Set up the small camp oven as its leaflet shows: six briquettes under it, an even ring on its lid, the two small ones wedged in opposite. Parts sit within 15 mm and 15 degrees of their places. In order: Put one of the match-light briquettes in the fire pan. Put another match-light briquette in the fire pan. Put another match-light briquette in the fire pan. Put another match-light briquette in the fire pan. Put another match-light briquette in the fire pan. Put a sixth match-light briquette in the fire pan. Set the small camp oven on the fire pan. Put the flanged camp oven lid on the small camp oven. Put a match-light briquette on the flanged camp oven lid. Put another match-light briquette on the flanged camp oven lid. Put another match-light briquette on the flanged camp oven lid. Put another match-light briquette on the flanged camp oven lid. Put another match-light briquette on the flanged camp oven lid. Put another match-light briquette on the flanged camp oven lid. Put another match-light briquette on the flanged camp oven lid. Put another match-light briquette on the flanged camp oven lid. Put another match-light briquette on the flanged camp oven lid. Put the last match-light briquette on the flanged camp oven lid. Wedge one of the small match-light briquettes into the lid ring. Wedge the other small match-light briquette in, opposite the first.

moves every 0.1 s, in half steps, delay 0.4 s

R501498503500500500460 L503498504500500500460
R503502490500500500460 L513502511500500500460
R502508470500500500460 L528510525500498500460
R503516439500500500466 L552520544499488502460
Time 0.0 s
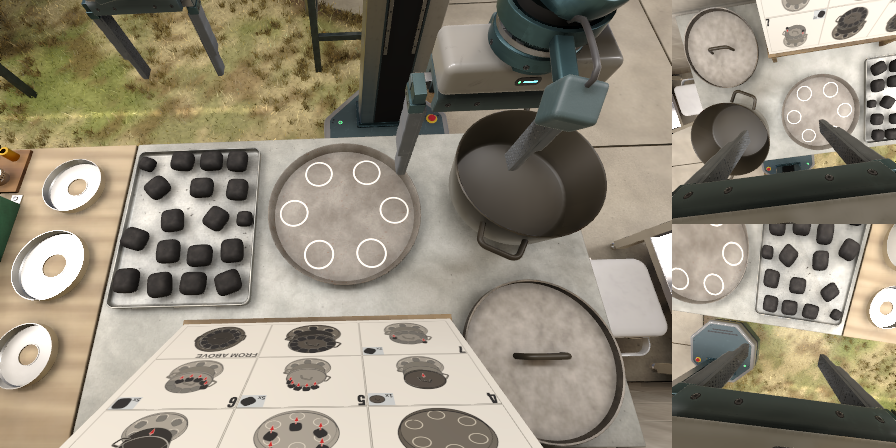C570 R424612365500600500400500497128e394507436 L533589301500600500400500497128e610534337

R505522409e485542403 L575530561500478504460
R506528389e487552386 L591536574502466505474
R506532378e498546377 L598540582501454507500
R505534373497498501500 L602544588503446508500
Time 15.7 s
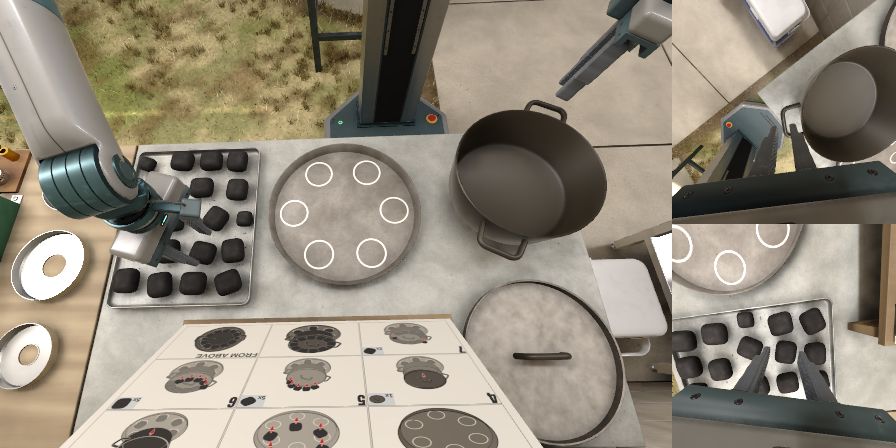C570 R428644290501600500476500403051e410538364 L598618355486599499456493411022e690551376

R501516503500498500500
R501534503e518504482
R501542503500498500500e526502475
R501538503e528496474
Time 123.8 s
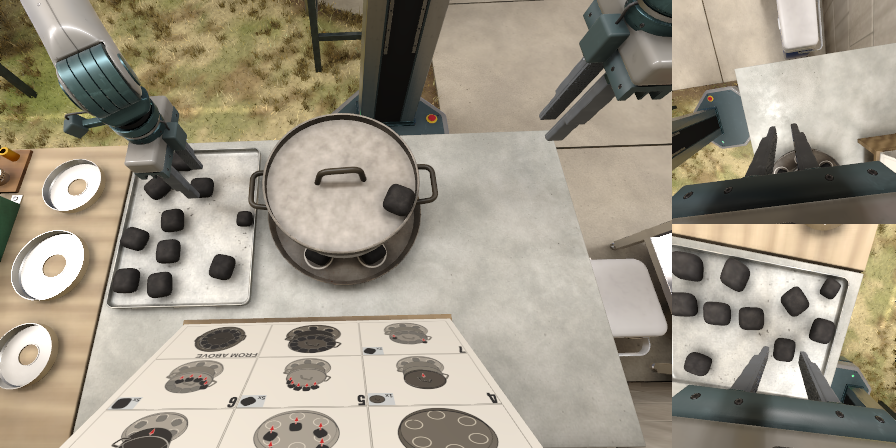C570 R421645326500600500495500600055e384560401 L577603325500600500502500400027e657551347

R503546504
R502540501
R501526503500500500500
hold
hold
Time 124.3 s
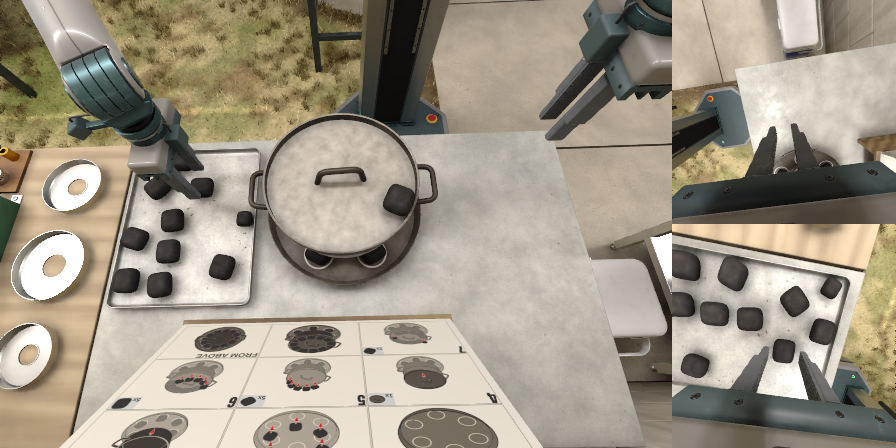C570 R421647326500600500495500600055e384561400 L577603325500600500502500400027e657551347

hold
hold
R502498501500500500486
hold
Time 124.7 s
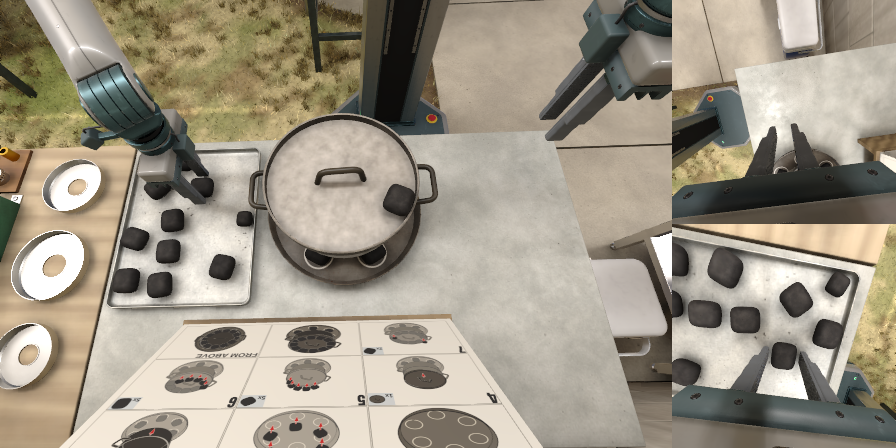C570 R421653326500600500495500600055e384562399 L577603325500600500502500400027e657551347

hold
hold
R502496501500500500497
hold
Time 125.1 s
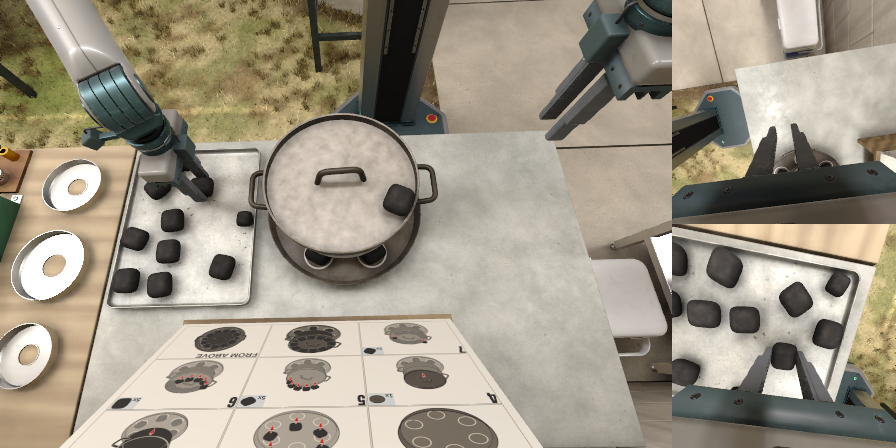C570 R421653326500600500495500600043e384562399 L577603325500600500502500400027e657551347

hold
R501474503
R504448502
R517412497
R534384490500496500500
R557370479500490500500e514460467
R579366472500484500500e525452445
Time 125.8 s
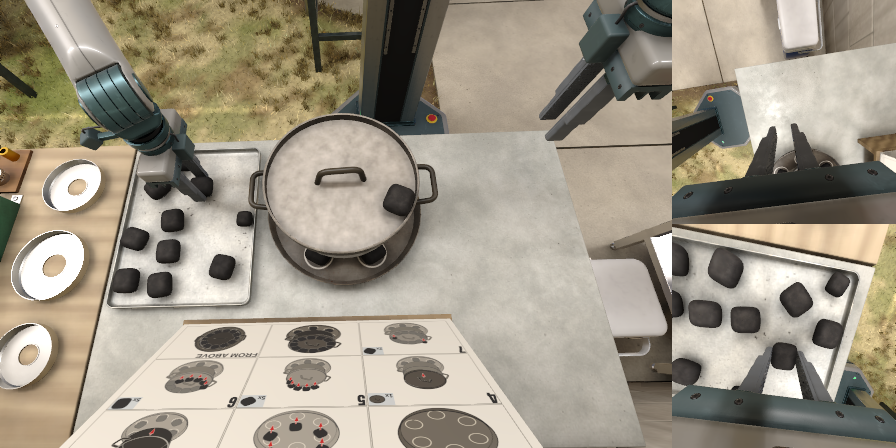C570 R421651326500600500495500600043e384562399 L577603325500600500502500400027e657551347

R594370468500480500500e534446430
R602372465500476500500
R608378462500474500500
R614390458500474500500
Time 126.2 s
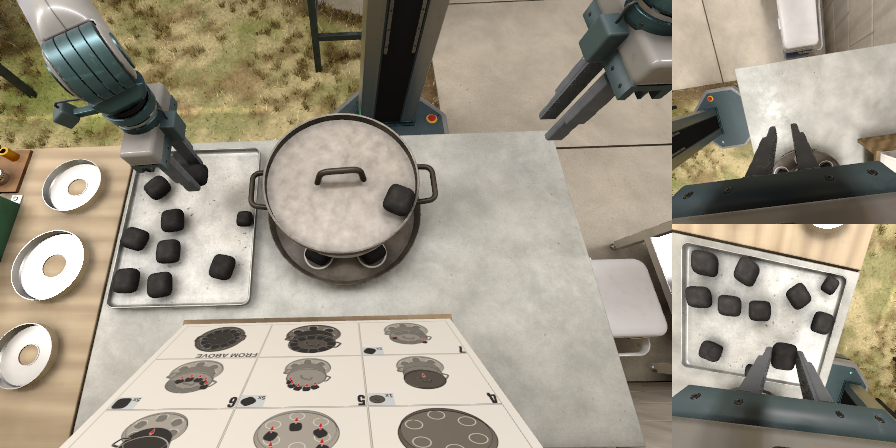C570 R426634323500600500493500600043e385558399 L577603325500600500502500400027e657551347

R628414454500474500500
R640440451502474501500e585450390
R649464446500472500500e596458387
R654482445500472500500e604466389
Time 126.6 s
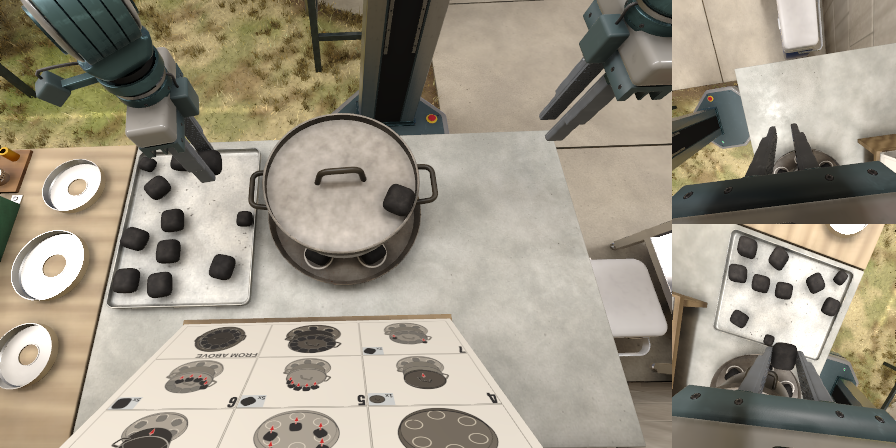C570 R442614317500600500480500598043e390550388 L577603325500600500502500400027e657551347

R654492445500474500500
R656496445500474500500
R657498444498474499500
R657500444498476499500
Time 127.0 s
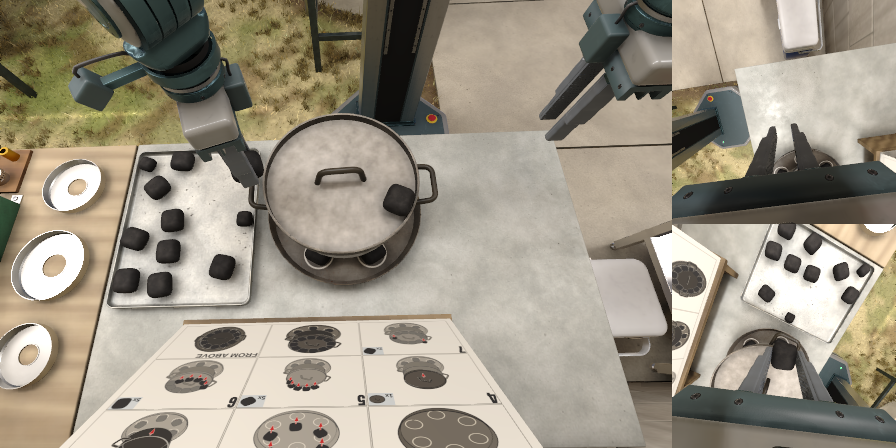C570 R464605309500600500465500594043e402542371 L577603325500600500502500400027e657550347

R651514447498482499500e627502418
R637532452498486499500e622508429
R597554465
R554566482
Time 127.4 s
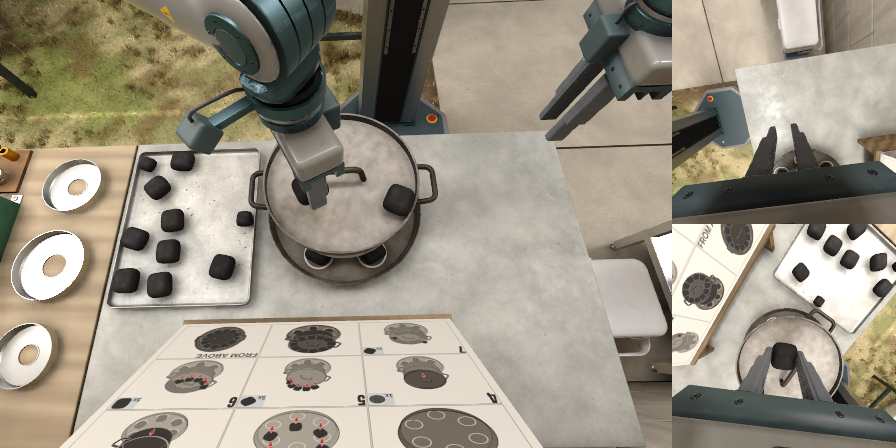C570 R489604299500600501452499588043e421538354 L577603325500600500502500400027e657550347

R521562495
R504550500
R499530502
hold
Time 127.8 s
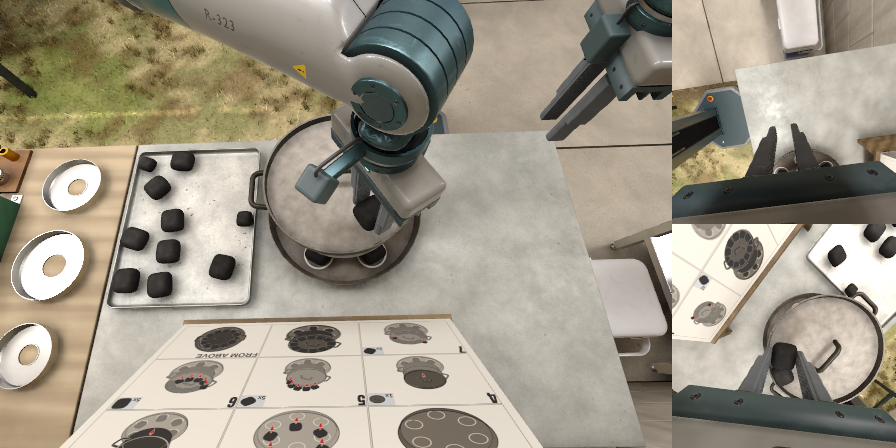C570 R509610291499600501445499584043e440539342 L577603325500600500502500400027e657550347

R499504502
hold
hold
R501500503500500500512
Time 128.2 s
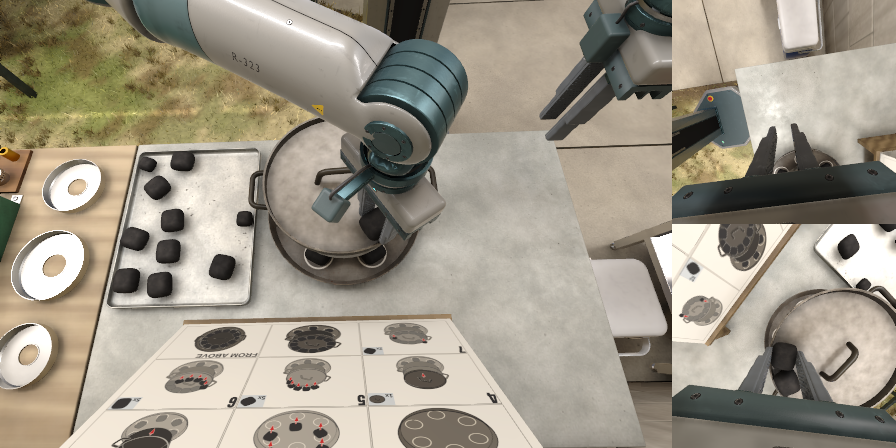C570 R510618291500600500445500584043e442544340 L577603325500600500502500400027e657550347

hold
hold
hold
R499484502
R499460502
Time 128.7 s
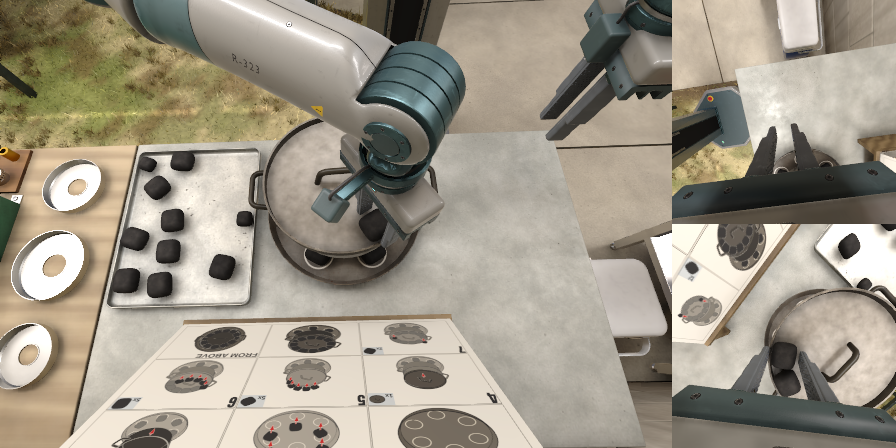C570 R510618291500600500445500584055e441544340 L577603325500600500502500400027e657550347

R476440513500502500500
R438434532500504500500
R397446554500510500500e408476555
R366466568500516500500e381488575
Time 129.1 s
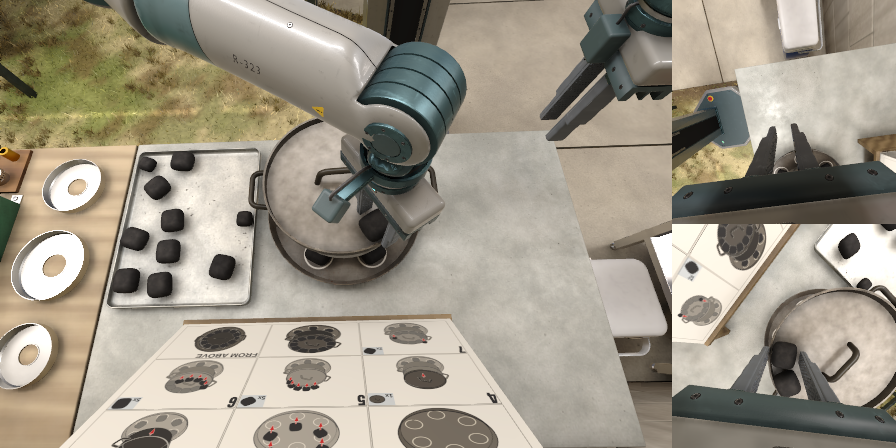C570 R511617291500600500445500584055e441544340 L577603325500600500502500400027e657550347

R351484576500522500500e372498588
R345494580500526500500e372508597
R345498580502530501500e374516607
R344498581502532501500e382520613
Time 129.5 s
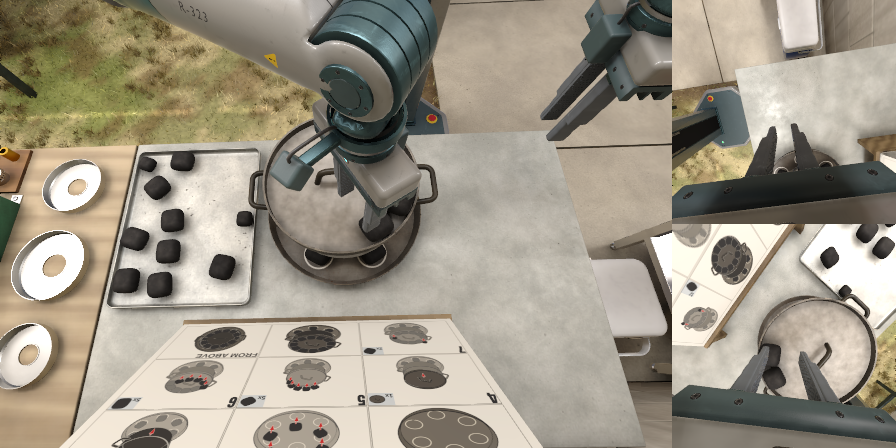C570 R500608296500600500448500585055e434540345 L577603325500600500502500400027e657550347

R344502581502532501500e391526618
R344508581502532501500e400532622
R347524579502532501500e410538623
R353544577502532501500
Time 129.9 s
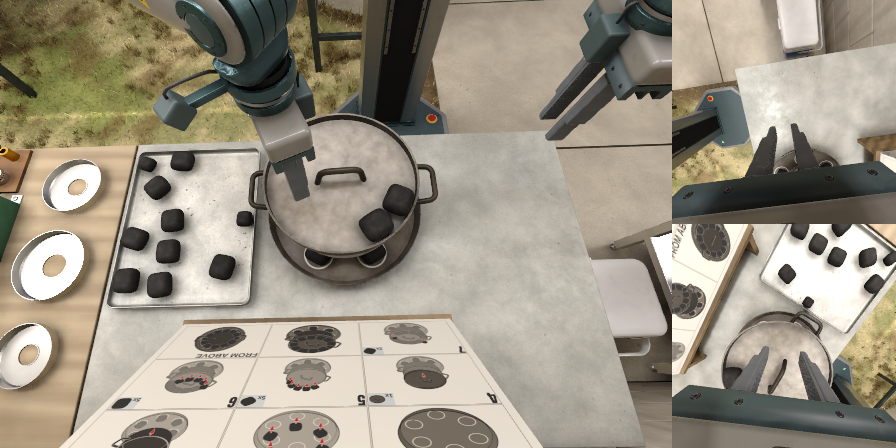C570 R476607308500600499461501592055e412540361 L577603325500600500502500400027e657550347

R358562575502532501500
R364576573502532501500
R367584571502530501500
R370588570502530501500
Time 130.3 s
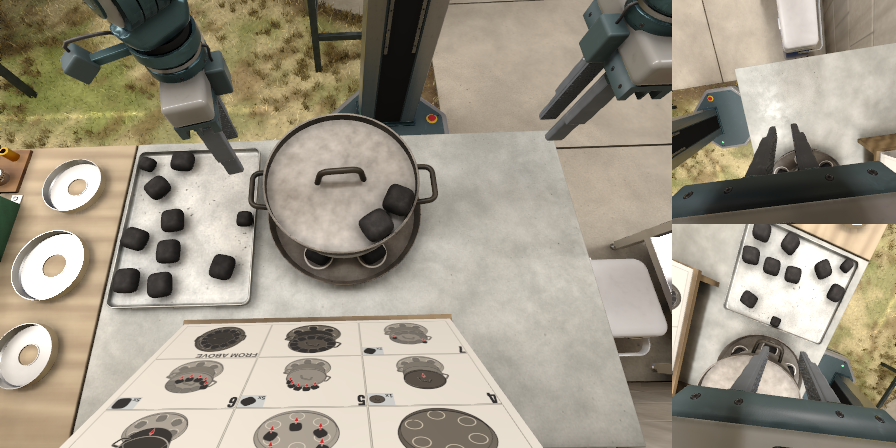C570 R451609320500600499478501597055e395544381 L577603325500600500502500400027e657551347

R373594567500526500500
R383602561499522502500
R406600550499516502500
R438590534
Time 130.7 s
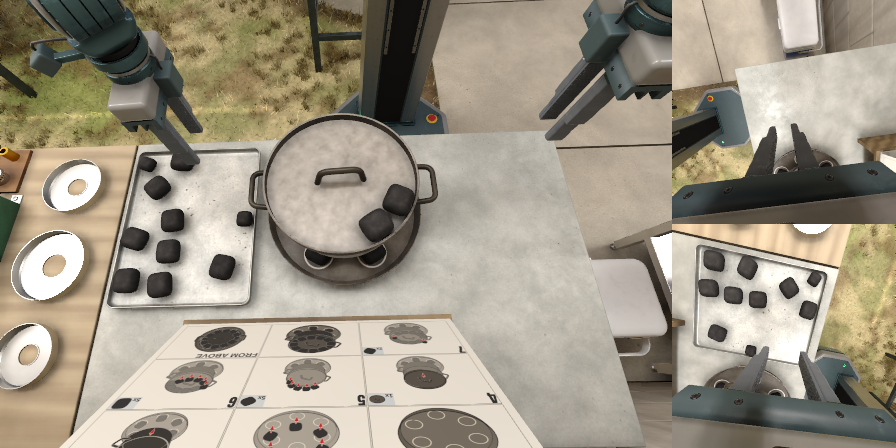C570 R428622332501600500495500600055e384554402 L577603325500600500502500400027e657551347

R467566522
R486538511
hold
hold
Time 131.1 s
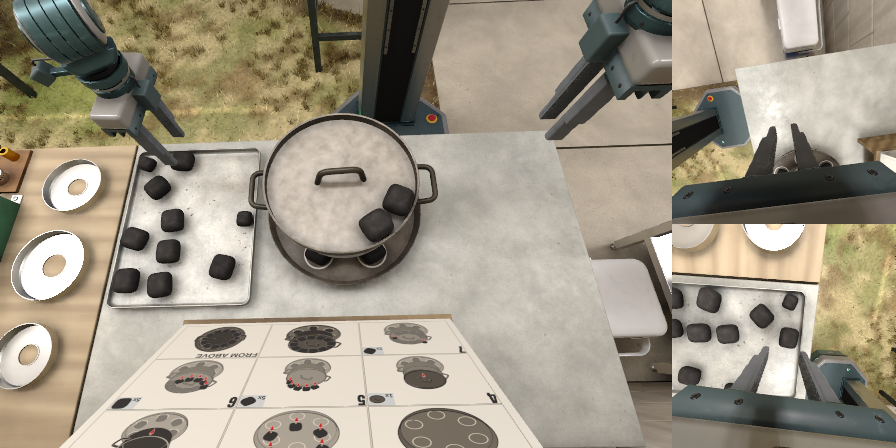C570 R410638341501600500507500600055e379561418 L577603325500600500502500400027e657551347

hold
hold
R504518502
R504536502
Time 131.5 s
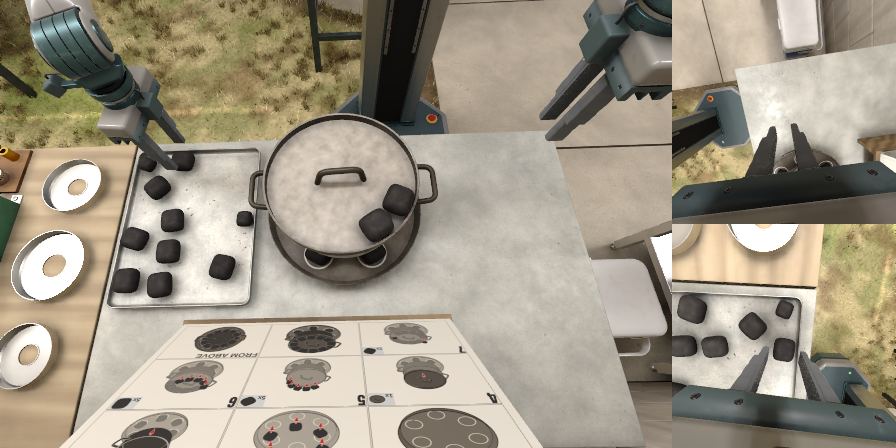C570 R407645342500600500508500600055e379563421 L577603325500600500502500400027e657551347

R503544504
R501538503
R501524503
hold
hold
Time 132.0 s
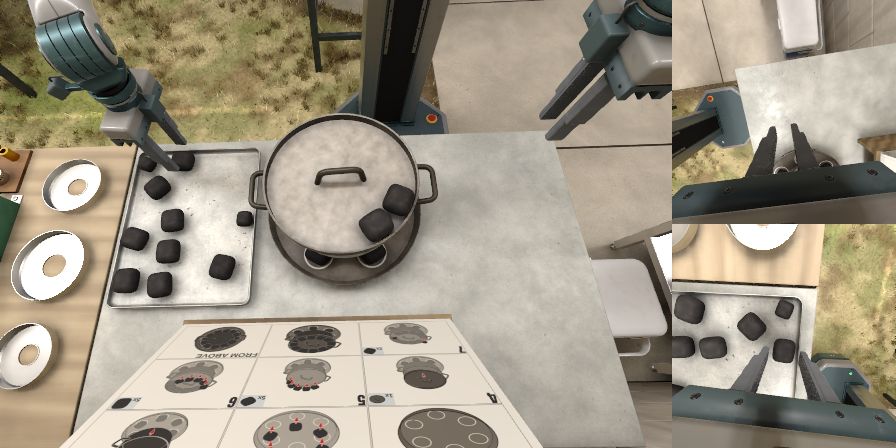C570 R407647342500600500508500600055e379563421 L577603325500600500502500400027e657551347

hold
R502500501500500500486
hold
hold
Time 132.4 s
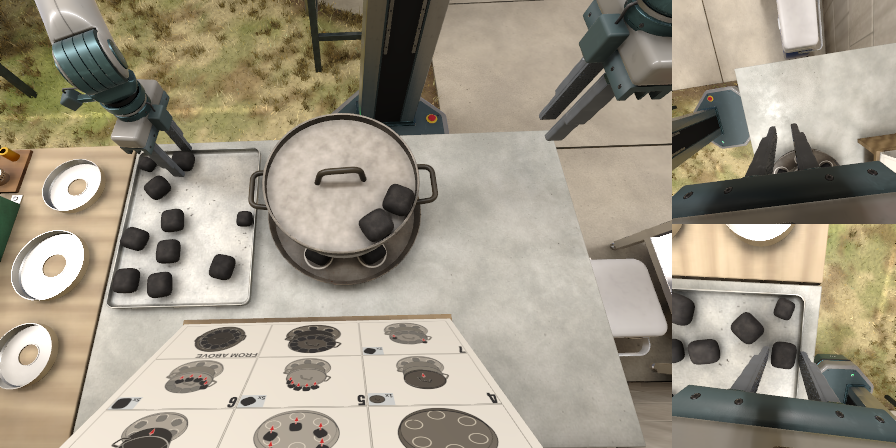C570 R407652342500600500508500600055e379564420 L577603325500600500502500400027e657551347

hold
hold
R502500501500500500497
hold
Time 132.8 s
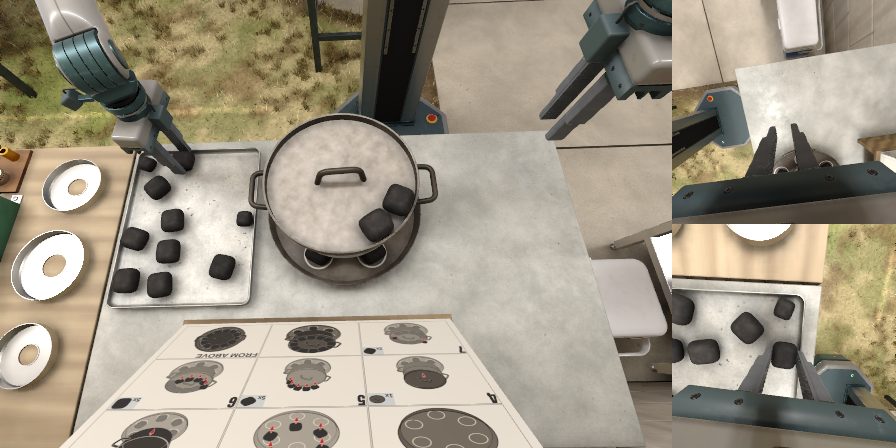C570 R407652342500600500508500600043e379564420 L577603325500600500502500400027e657551347

hold
R502476501
R504450500
R521412490
R542386478
R571378459500498500500e512466439 Le498502499
R594384444e520458410
R611394434500496500500e530450390
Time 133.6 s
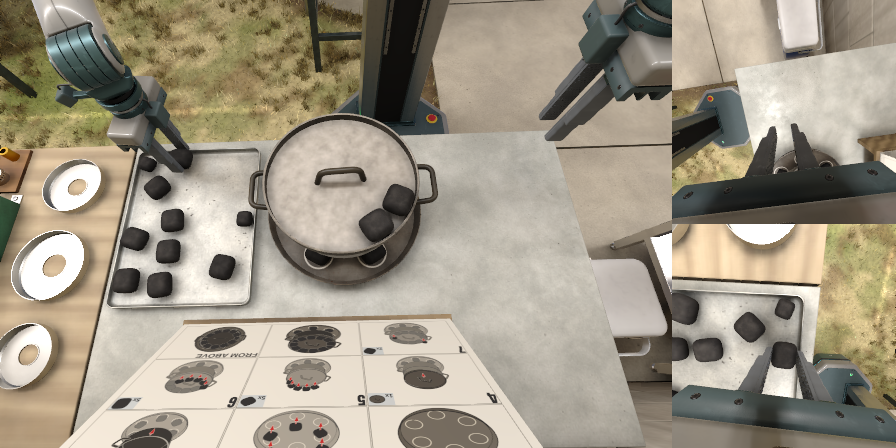C570 R408648342500600500508500600043e379564420 L576603324500600500502500400027e657551347

R617398430500494500500e538448383
R621400430e546444380
R621400430500494500500e556442378
R625408428e565440376
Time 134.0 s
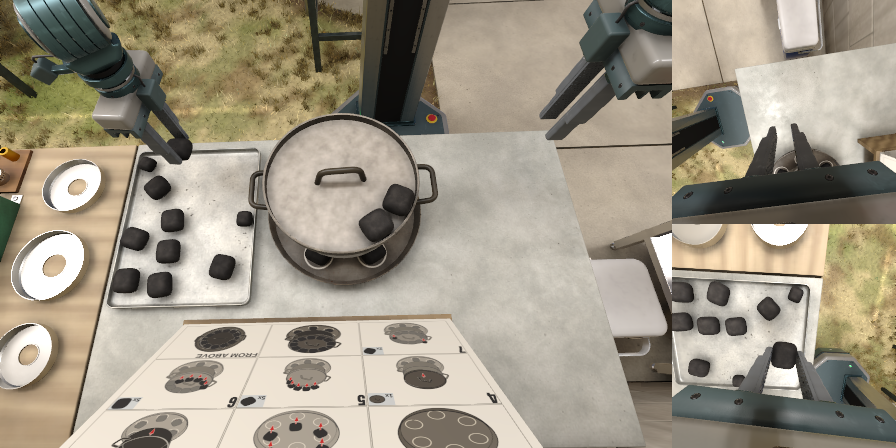C570 R419630335500600500507500600043e380560413 L577603325500600500502500400027e657551347

R628418425500494500500e578440373
R635438421e587446373
R641458418500494500500e595456375
R646476416e607466374
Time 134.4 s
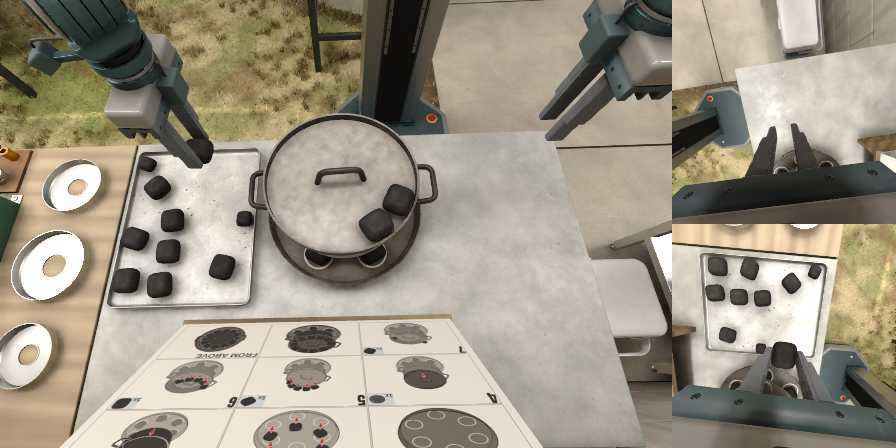C570 R437615323500600500504500600043e387551395 L577603325500600500502500400027e657551347

R647488414498494499500e616474377
R649494415
R647500414498496499500
R644512417498496499500
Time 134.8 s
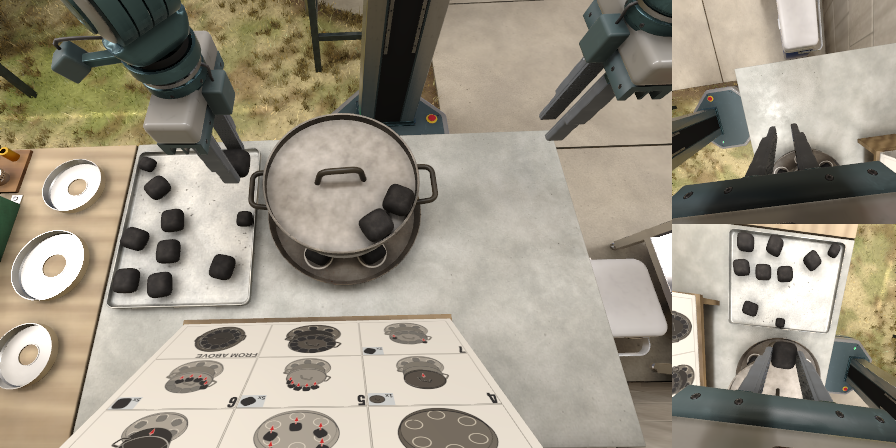C570 R459605310500600501501499600043e399542375 L577603325500600500502500400027e657551347

R631530424
R596552445e592524436
R555568469e553532461
R521564488
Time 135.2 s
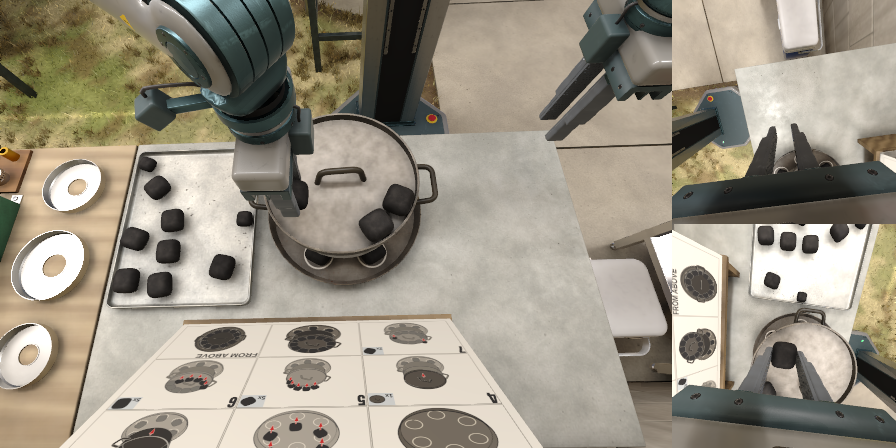C570 R482604296500600501499499600043e418538356 L577603325500600500502500400027e657551347

R504554497
R500532500
hold
hold
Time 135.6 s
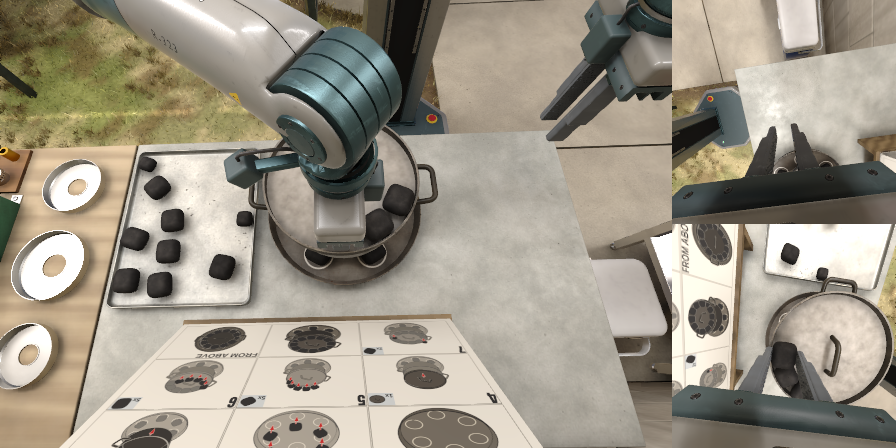C570 R497613287500600501498499600043e434541345 L577603324500600500502500400027e657551347

hold
R501502503500500500512
hold
hold
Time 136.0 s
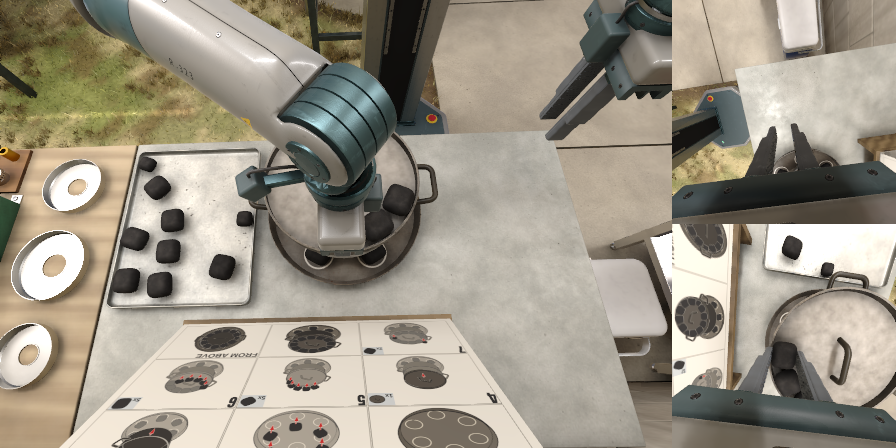C570 R497618287500600500498500600043e434544344 L577603325500600500502500400027e657550347

hold
R499490502
R499468502
R478446500500492500500
R443432499500482500500
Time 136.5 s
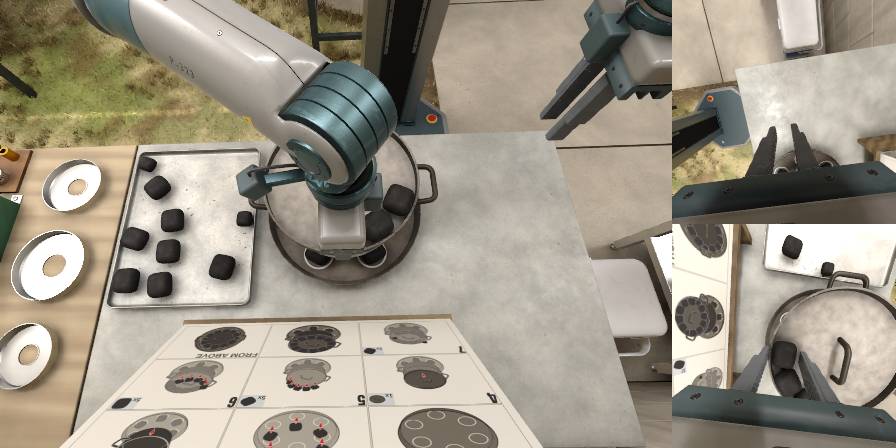C570 R497618287500600500498500600055e434544344 L577603325500600500502500400027e657551347

R400442495500464500500
R366462492500444500500e434496543
R347486489500424500500
R340504490500414500500
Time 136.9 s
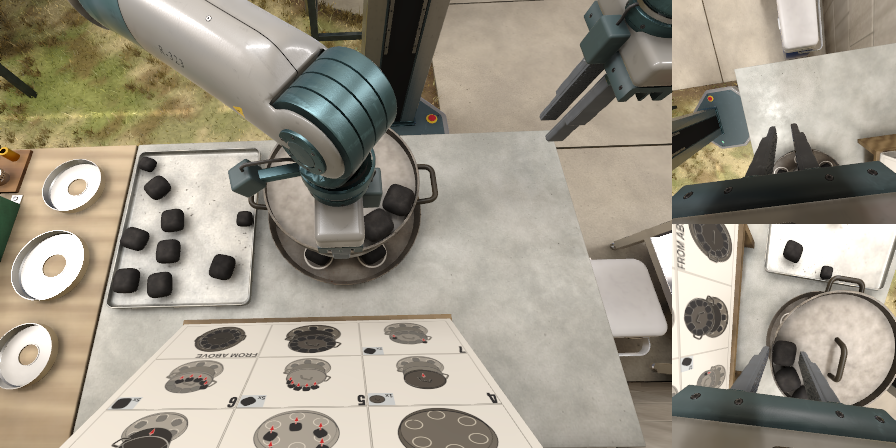C570 R496613286500600500496500600055e434543344 L577603324500600500502500400027e657551347

R346530491499408502500
R359560493499406502500
R372588493499406502500e455554529
R387610493499406502500e464560523
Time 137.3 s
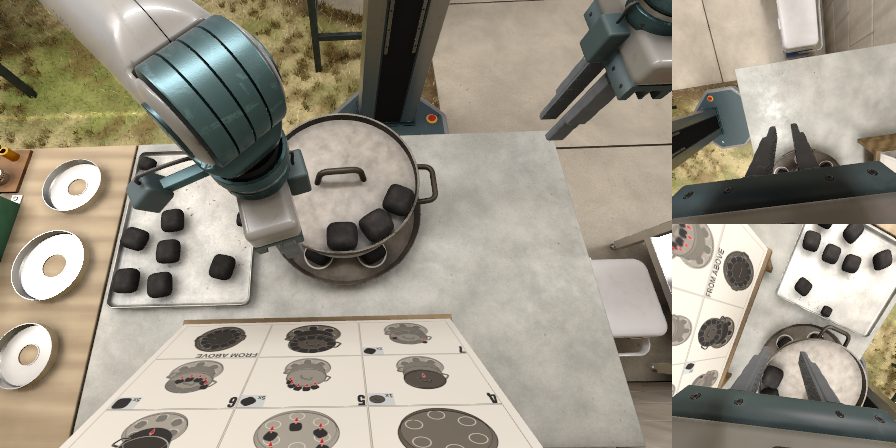C570 R475608285501600500465500594055e424541351 L577603325500600500502500400027e657551347

R401624493499412502500e473562518
R419630496499422502500e485562508
R436620498499440502500
R462600499499462502500
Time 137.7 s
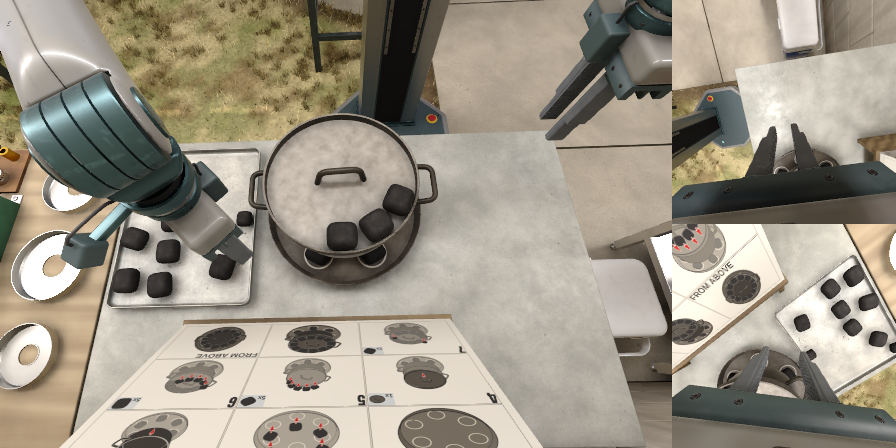C570 R452618283501600500423501564055e413548358 L577603325500600500502500400027e657551347

R479570501
hold
hold
R501502503
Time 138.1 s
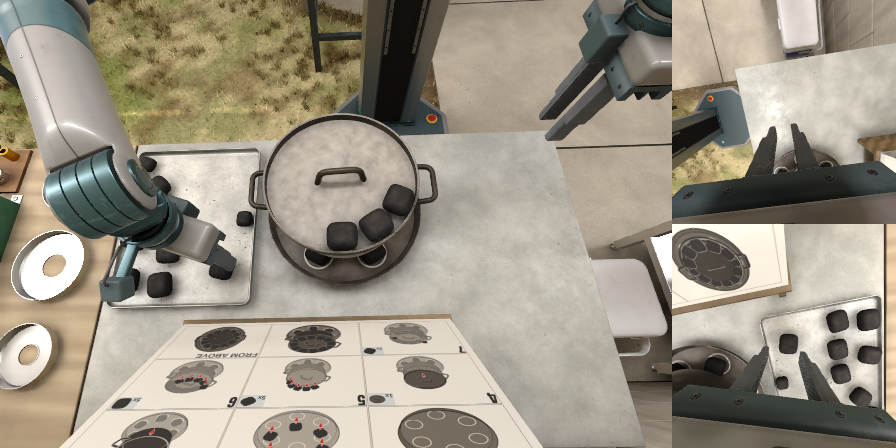C570 R439638282501600501404500528055e409558361 L577603325500600500502500400027e657551347

hold
hold
hold
R504518502
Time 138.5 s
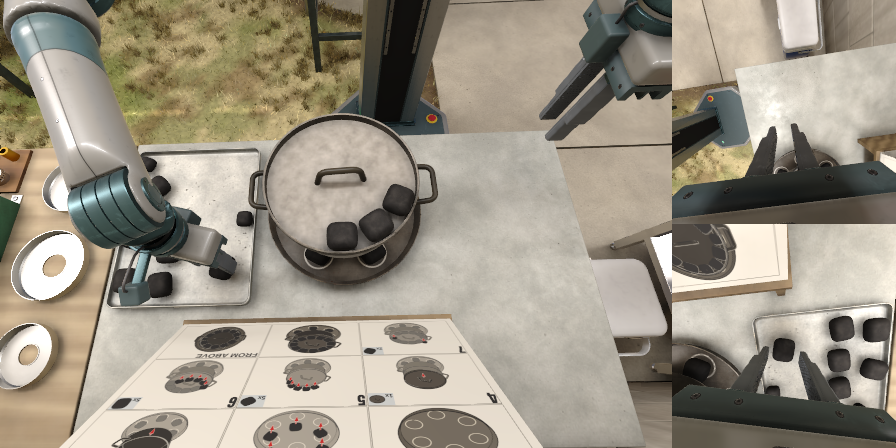C570 R437645282500600500403500523055e409562361 L577603325500600500502500400027e657551347

R504536502
R503544504
R501538503
R501524503
R502512501
hold
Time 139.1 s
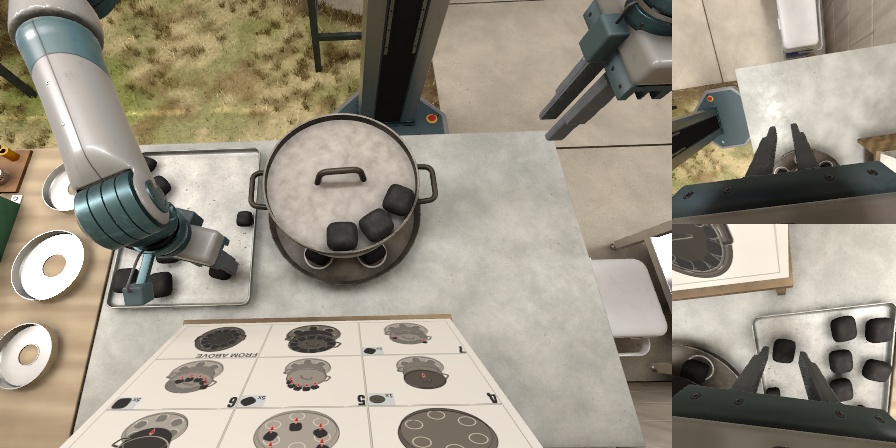C570 R438648282500600500403500523055e409563361 L577603325500600500502500400027e657551347

hold
hold
R501498503500500500486
hold
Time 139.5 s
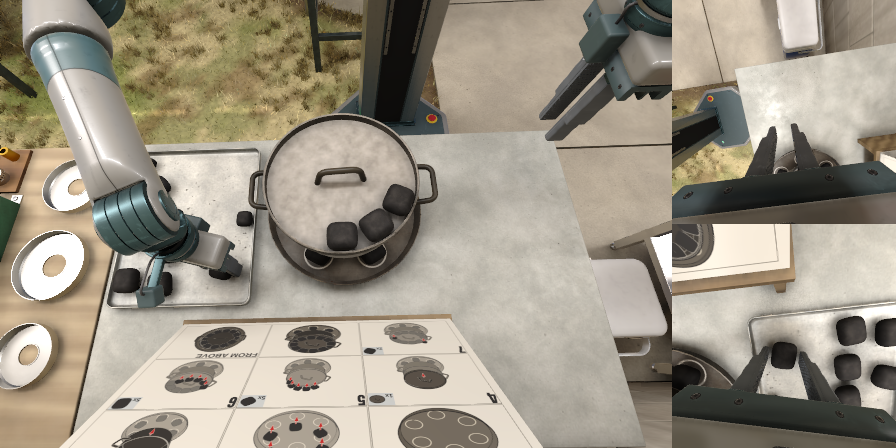C570 R437653282500600500403500523055e409566361 L577603325500600500502500400027e657551347

hold
hold
hold
R501496503500500500497
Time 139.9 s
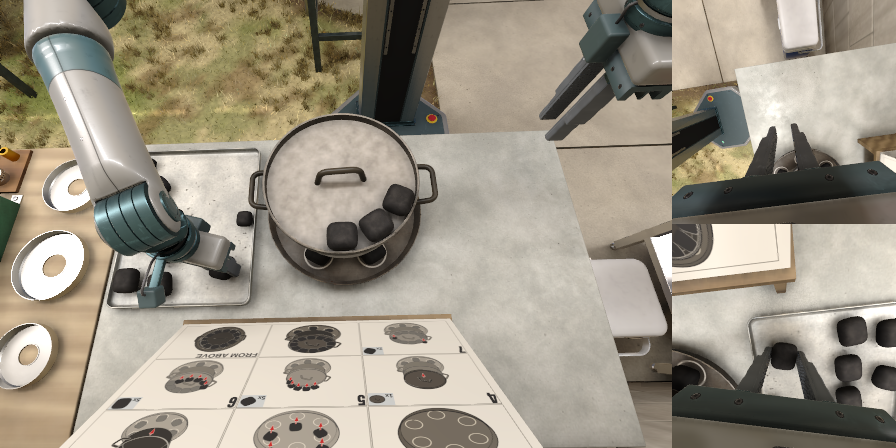C570 R438653282500600500403500523043e409566360 L577603325500600500502500400027e657551347

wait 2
R502476501
R504450502499498502500
R512414504499490502500e500460500 Le498500499
R522384506500478500500e503444499
R539366511500454500500
R556360514500432500500
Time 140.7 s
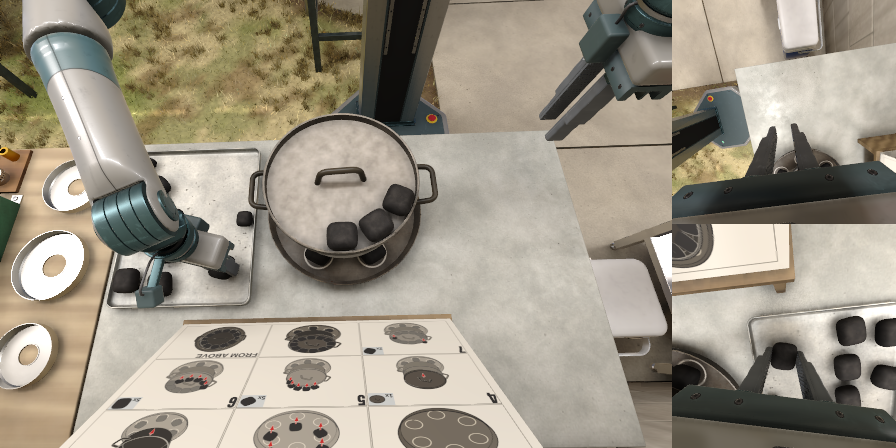C570 R437652282500600500403500523043e409566361 L577603325500600500502500400027e657551347

R568358516500416500500
R577360516502408501500
R590370520502404501500e536442473
R606388521502402501500e542446469
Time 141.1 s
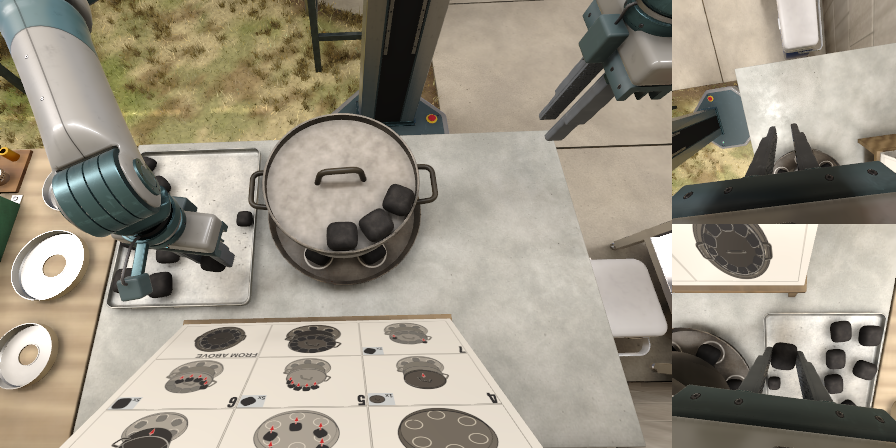C570 R441634283500600500400500508043e408558361 L577603325500600500502500400027e657551347

R625418526502402501500e549456464
R638452528500406500500
R640494529500422500500
R627526527500442500500
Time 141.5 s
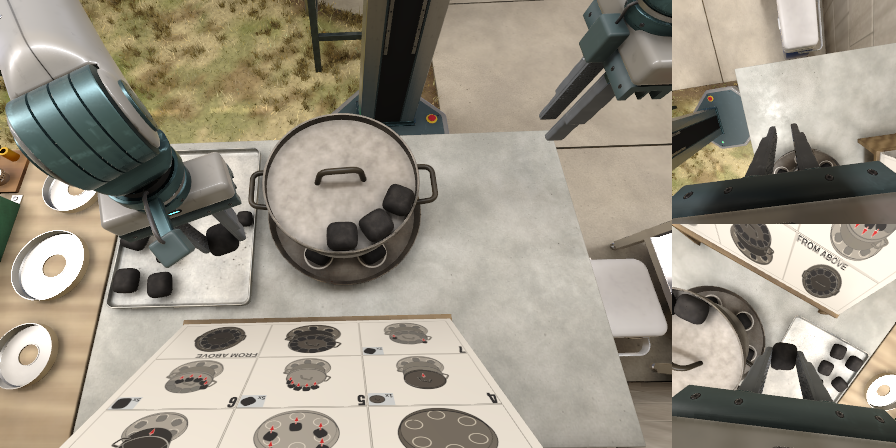C570 R454613285500600500409500458043e411549360 L577603325500600500502500400027e657551347

R590552520500464500500
R549562513
R519558507e507528490
R506546505501498498500e503522495
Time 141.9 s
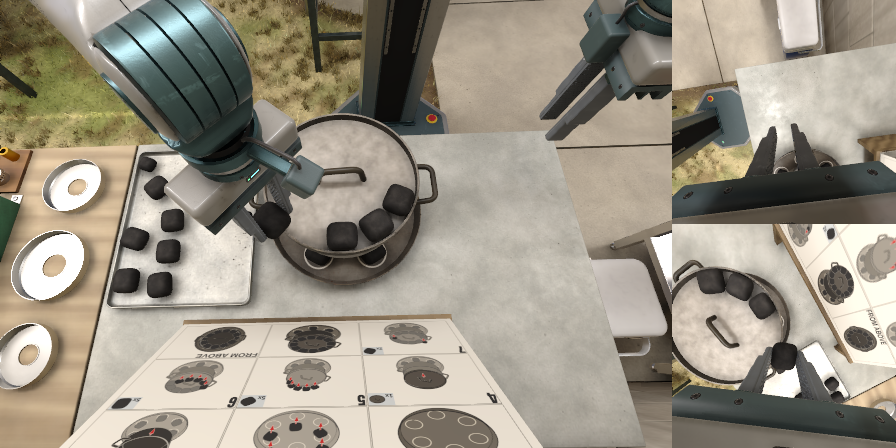C570 R475606289500600499440499420043e418544354 L577603325500600500502500400027e657550347

R503528504
hold
hold
hold
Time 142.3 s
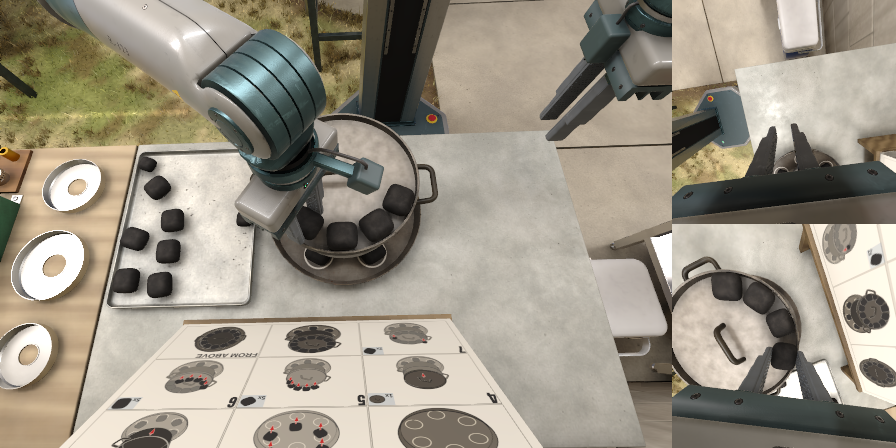C570 R483616290499600500449499414043e423548350 L577603325500600500502500400027e657550347

hold
R501500503500500500512
hold
hold
hold
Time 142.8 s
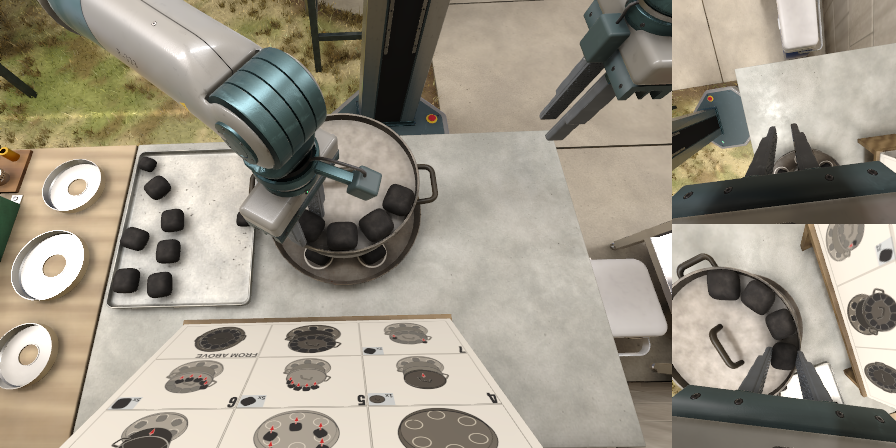C570 R484618290500600500450500414043e423549350 L577603325500600500502500400027e657550347

R499488502
R499468502
R479446505500504500500
R446434514500508500500
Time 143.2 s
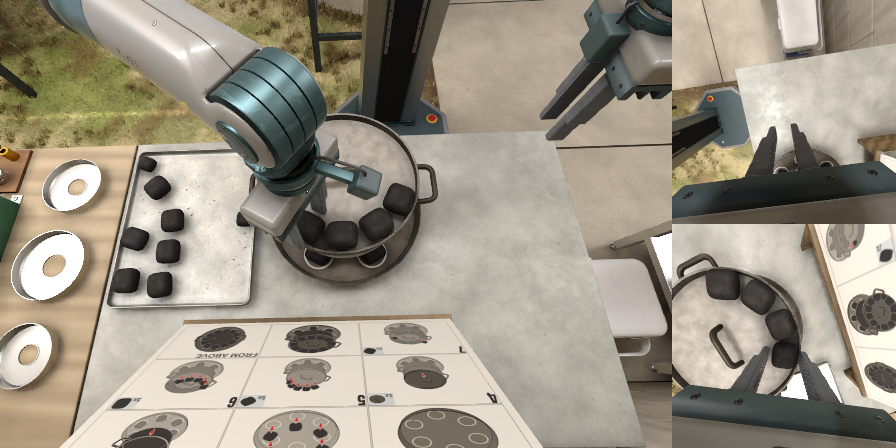C570 R484618291500600500450500414055e423549350 L577603325500600500502500400027e657550347

R406440523500518500500
R373462531500530500500e425490566
R354486533500542500500e418500576
R346508536500550500500e418510580
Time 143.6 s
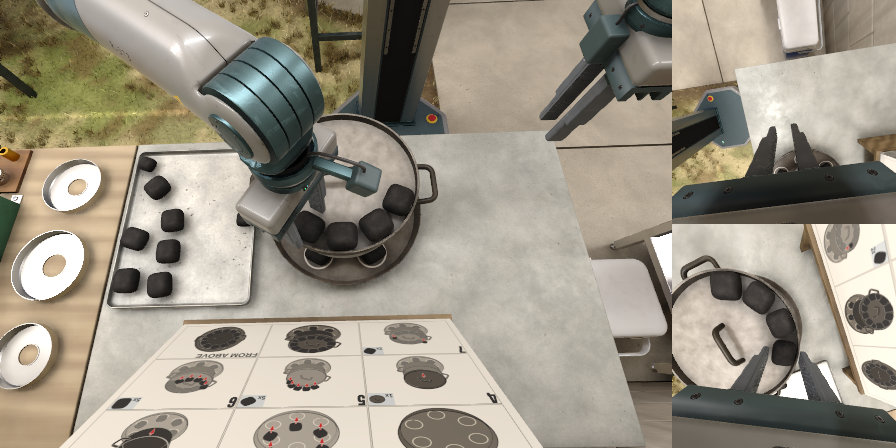C570 R483615290500600500449500414055e422548351 L577603324500600500502500400027e657550347

R349530535500552500500
R354550533500554500500
R361568534502554501500
R364578531502554501500
